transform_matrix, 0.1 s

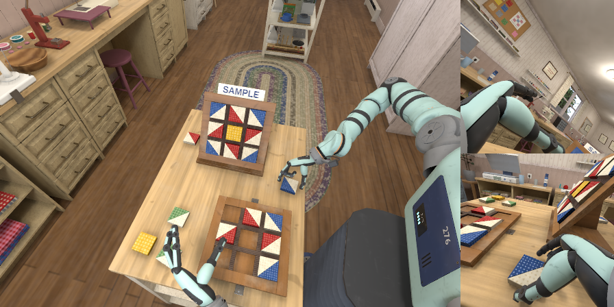R 381 -174 23, 0 59 -81, 100 0 0, 45, tips 13 0 105, 13 79 105, 6 37 62. L 537 189 254, 22 -97 14, -92 -25 -29, 81, tips 13 10 103, 18 -89 104, 3 -89 105. Base. Camera 430 315 705, 22 -59 -77, -92 -38 3
right matrix: 0.000 1.000 -0.001 0.381 0.808 0.000 0.590 -0.174 0.590 -0.001 -0.808 0.023; gripper: 0.045; thumb: 0.013 0.000 0.105; index: 0.013 0.079 0.105; middle: 0.006 0.037 0.062
left matrix: -0.314 -0.923 0.220 0.537 0.064 -0.252 -0.966 0.189 0.947 -0.289 0.138 0.254; gripper: 0.081; thumb: 0.013 0.010 0.103; index: 0.018 -0.089 0.104; middle: 0.003 -0.089 0.105
base: 0.000 0.000 0.000

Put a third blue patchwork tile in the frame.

right matrix: 0.000 1.000 0.000 0.381 0.808 0.000 0.589 -0.174 0.589 0.000 -0.808 0.017; gripper: 0.034; thumb: 0.013 0.008 0.105; index: 0.013 0.069 0.105
left matrix: -0.315 -0.923 0.220 0.537 0.064 -0.252 -0.966 0.189 0.947 -0.290 0.139 0.254
